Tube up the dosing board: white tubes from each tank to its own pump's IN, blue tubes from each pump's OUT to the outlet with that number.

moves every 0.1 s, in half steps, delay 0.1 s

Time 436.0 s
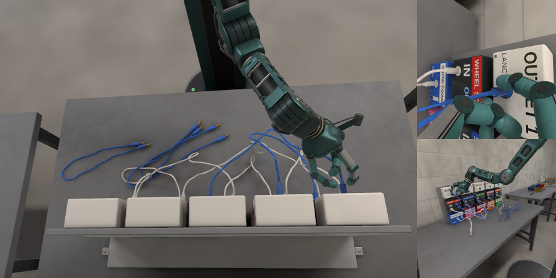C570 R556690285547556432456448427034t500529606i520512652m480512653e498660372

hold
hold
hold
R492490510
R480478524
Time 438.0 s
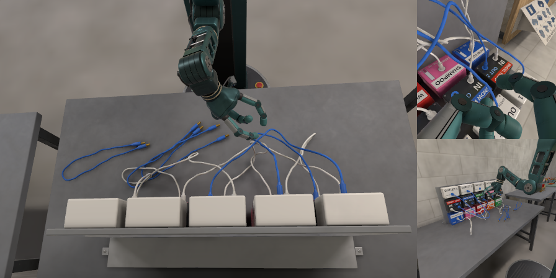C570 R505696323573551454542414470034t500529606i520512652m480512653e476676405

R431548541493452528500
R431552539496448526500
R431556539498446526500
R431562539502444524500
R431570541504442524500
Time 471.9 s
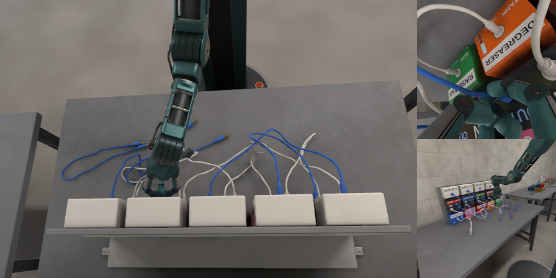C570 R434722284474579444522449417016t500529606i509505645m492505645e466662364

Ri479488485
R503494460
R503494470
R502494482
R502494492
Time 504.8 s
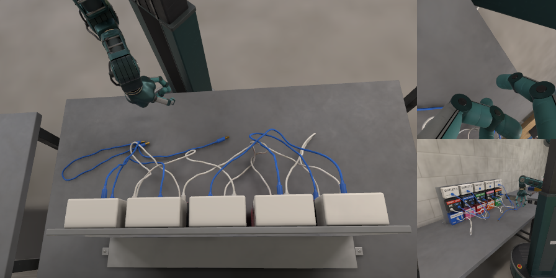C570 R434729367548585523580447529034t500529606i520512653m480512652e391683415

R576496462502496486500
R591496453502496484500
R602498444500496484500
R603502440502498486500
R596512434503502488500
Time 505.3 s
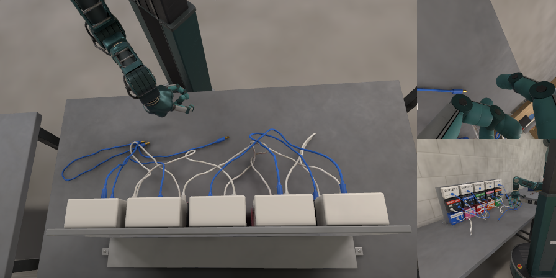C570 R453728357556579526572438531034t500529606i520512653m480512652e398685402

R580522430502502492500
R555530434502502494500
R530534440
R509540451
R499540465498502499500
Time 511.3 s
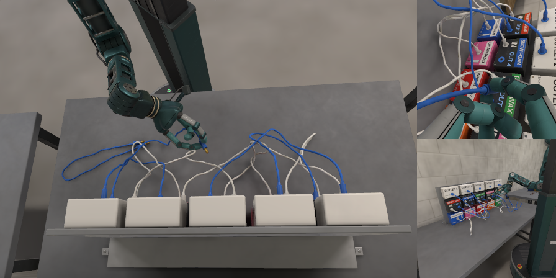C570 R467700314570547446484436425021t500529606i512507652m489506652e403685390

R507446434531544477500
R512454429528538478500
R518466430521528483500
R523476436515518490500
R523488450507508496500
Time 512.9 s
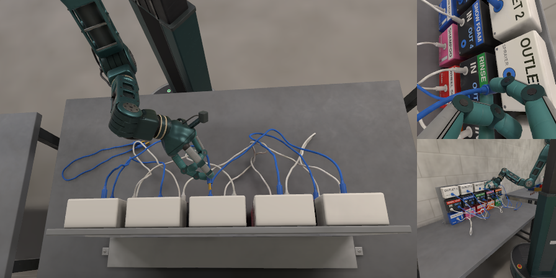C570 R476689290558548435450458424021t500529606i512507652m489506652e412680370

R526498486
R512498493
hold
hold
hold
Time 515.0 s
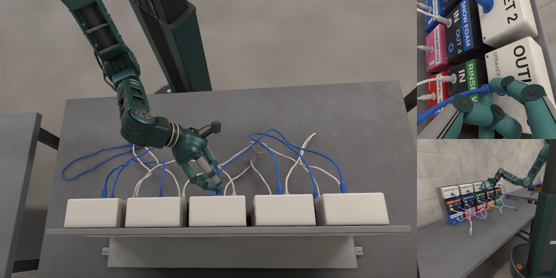C570 R480689283556547431447456427021t500529606i512507652m489506652e414678366

R500500485
R500498485
hold
R500500492
hold
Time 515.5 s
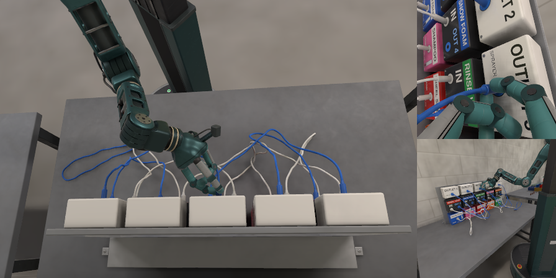C570 R480689281556547432448456427020t500529606i512507652m489506652e414677364

hold
Ri499499498m501499498
Ri512507499m488507499
Ri512507498m488507498
Ri513507499m488507498
Ri504502501m495503501
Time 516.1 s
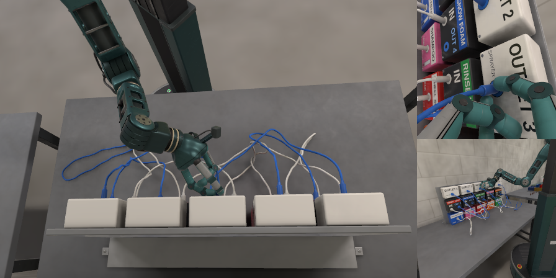C570 R480689280556547431447456427035t500529606i521512651m480512651e415677364

Ri499499502m500500502
Ri496498502m503498502
hold
hold
hold
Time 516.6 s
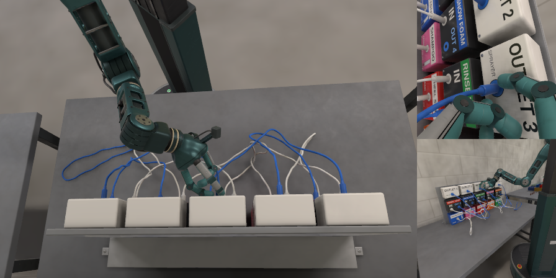C570 R480689280556547431447456427035t500529606i521512653m479512652e415677364

hold
hold
hold
R501502511
R503504521
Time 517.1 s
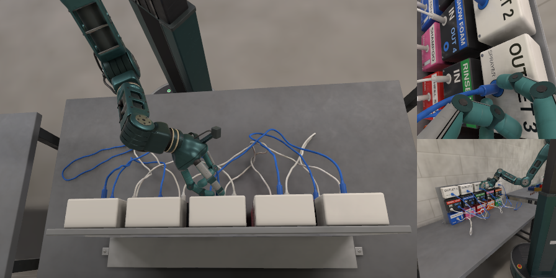C570 R480689281556547431447456427035t500529606i521512653m480512652e414677364

R505504528
R506502526
R504502518
hold
hold
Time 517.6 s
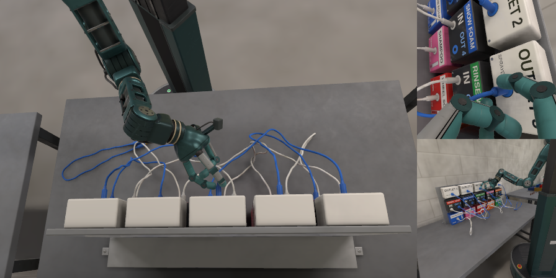C570 R481690286556547431447456427035t500529606i521512653m480512652e414679368

hold
hold
hold
Ri484491497m516491497
Ri476486486m524486486
Ri477486485m523487485
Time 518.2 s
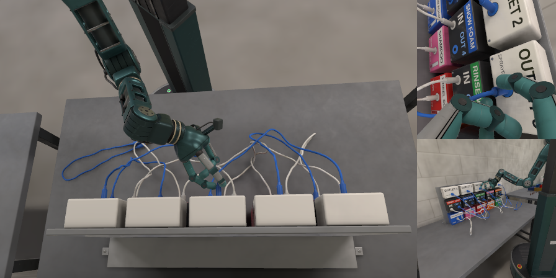C570 R481690286556547431447456427030t500529606i518510652m483510652e414679368

Ri482490485m518489485
Ri482490486
hold
hold
hold
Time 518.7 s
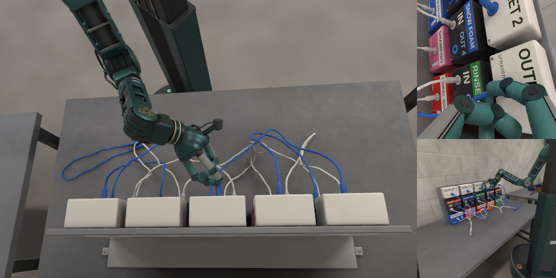C570 R481690286556547431447456427015t500529606i508505647m492505647e414679368

hold
R500500492
R501500482
R500498477
R498498475i479488482m521488483
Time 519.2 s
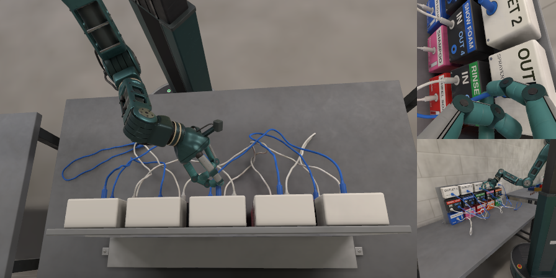C570 R482690284556547432448456427015t500529606i508505647m492505647e414678367

R496498468i479488482m521488482
R496498462
R496498462498504499500
R493496463
hold
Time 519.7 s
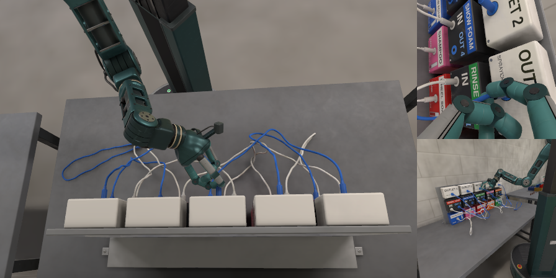C570 R482690284557548433449457426015t500529606i508504645m492504645e415677365

hold
R493496473
R494496484
R493496494
R493496502
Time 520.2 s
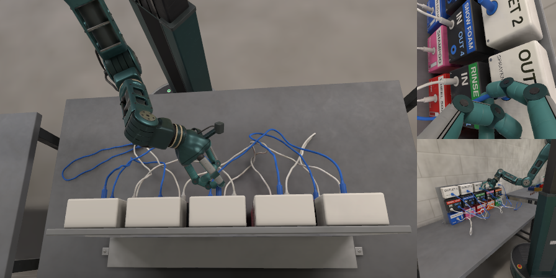C570 R482690284556548432448456427015t500529606i508504645m492504645e415677366

R492496506
R494496509m521488483
R496498507i479488483
hold
hold
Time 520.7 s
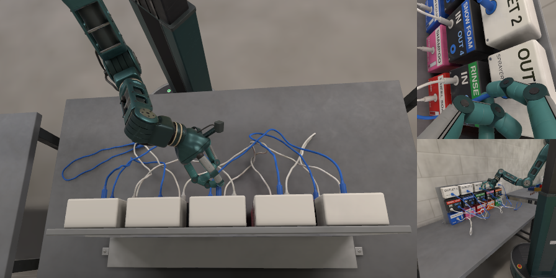C570 R482690284555547431447456428015t500529606i508505646m492504646e414678368

Ri498499502m502499502
R497498505i513507507m487507507
hold
R498498501
hold
hold
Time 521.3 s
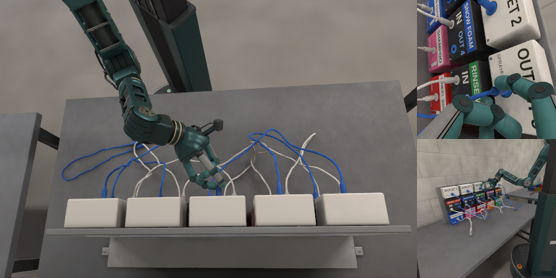C570 R481689285555547431447456428032t500529606i519511652m481511652e414678368

hold
hold
hold
hold
R486490513
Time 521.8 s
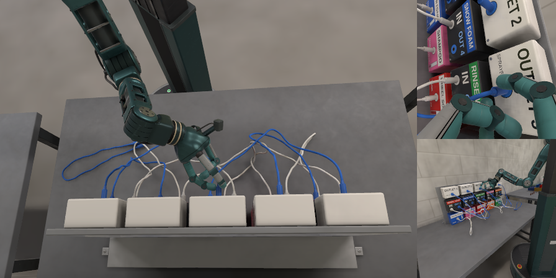C570 R481689285555547431447456428034t500529606i520512652m480512652e414678368

R470478529498498499500
R448476550488492505500
R429480566476484512500
R413492579466476520500
R408502581458468526500
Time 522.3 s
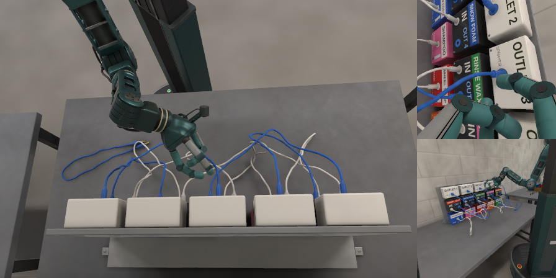C570 R469685296558542430455445429034t500529606i520512652m480512652e406683380

R411514578457466530500
R418520569460466533500
R423526565464468534500
R427530559467468533500
R431532556471470534500
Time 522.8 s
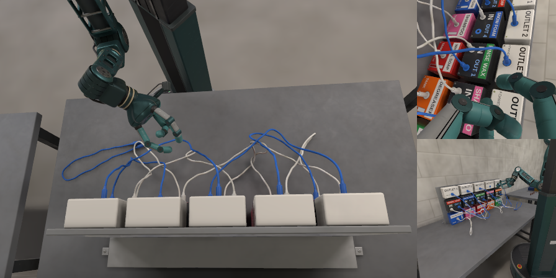C570 R450688313567536435489418444034t500529606i520512652m480512652e400685398

R432534555474470535500
R432536553478470536500
R433538551483468535500
R435538549485468535500
R435542549488468536500
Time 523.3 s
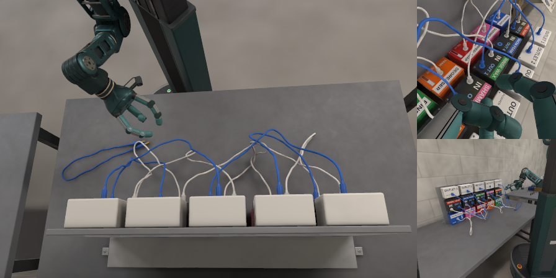C570 R430698329573544448531411468034t500529606i520512652m480512652e402684414

R436544545491466535500
R435546543495464534500
R434550540500462531500
R432554538505458528500
R429560533508454525500
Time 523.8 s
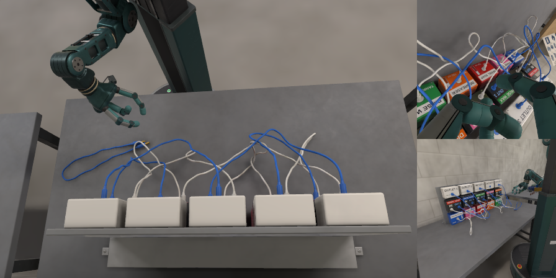C570 R415708340571561465560421486034t500529606i520512652m480512652e406683416

R429566527513452522500
R432572513516452517500
R443574497516456510500
R459568477513468505500
R477560463509482504500
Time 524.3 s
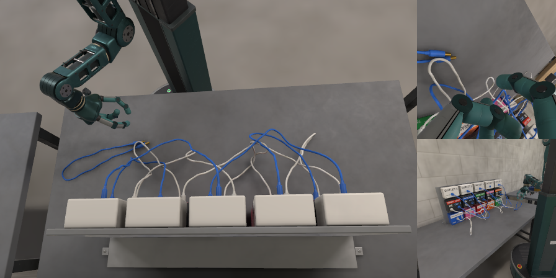C570 R398726346568573501573432507034t500529606i520512652m480512652e403685404

R490554458
R500548461
R501542473
R500534485
R499522496
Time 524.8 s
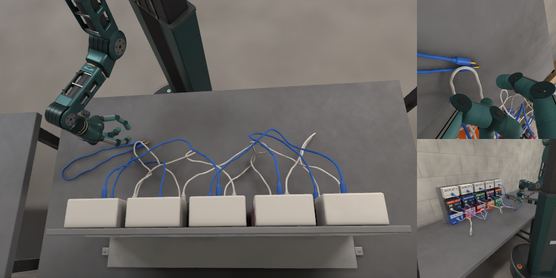C570 R395741337567574510573433510034t500529606i520512652m480512652e397685393

hold
R502500501
hold
R499502498
R483512485499496502500
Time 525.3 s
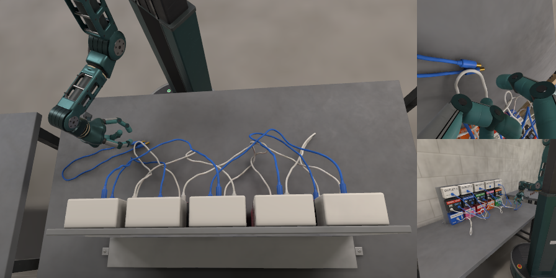C570 R395743337566574510574433510034t500529606i520512652m480512652e397685393

R466522471499490504500
R456526462499488504500
R454528461499488504500
R456528462498490506500
R462530465498490506500
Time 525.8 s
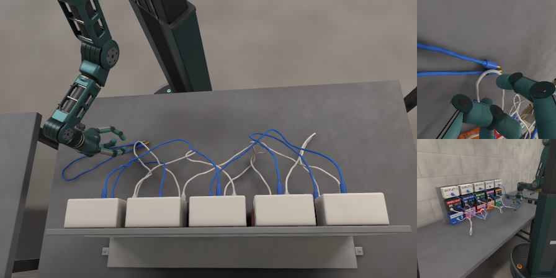C570 R386749329564576515574435516034t500529606i520512652m480512652e391683381

R475538479
R490546491
R500544500499500502500
R501534502
R497518520498496501500
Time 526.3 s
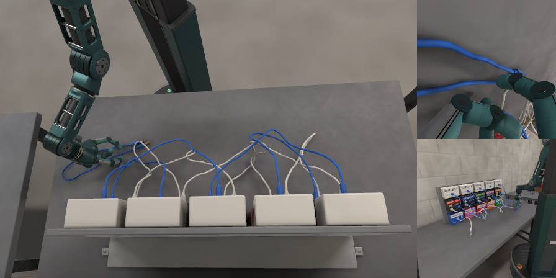C570 R382758325562577517574436519034t500529606i520512652m480512652e388681375

R492506539498494501500
R490502553500492500500
R490502553500492500500m502499500
R490502553500492500500i502501502
R493500550502492501500i503502502m503498499
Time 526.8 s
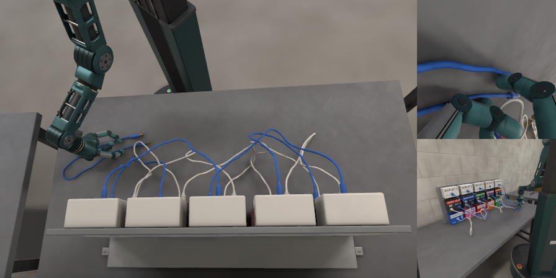C570 R380760335560577519574437524034t500529606i520511652m479512653e390683383

R495482534502494501500i504502502
R502462517
R517456515i500500499m499500500
R535466524i498499499
R544472530m498501501
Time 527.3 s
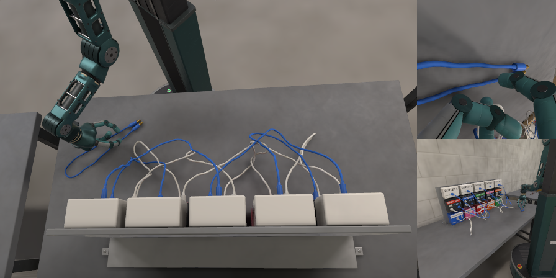C570 R381753342559578522573437526035t500529606i522513653m481511652e395685391

R546472531
R546472531
R542474528
R526482517
hold
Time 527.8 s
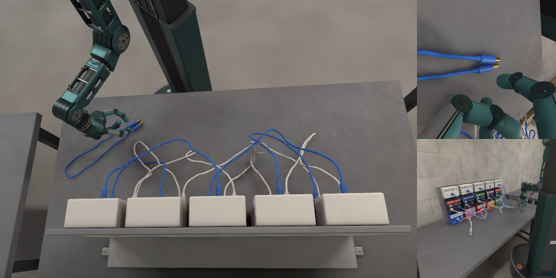C570 R391747349559578522573437526035t500529606i521512653m480512653e400685400

hold
hold
R493512513500492500500
R487524526501484498500
R485530533501480498500
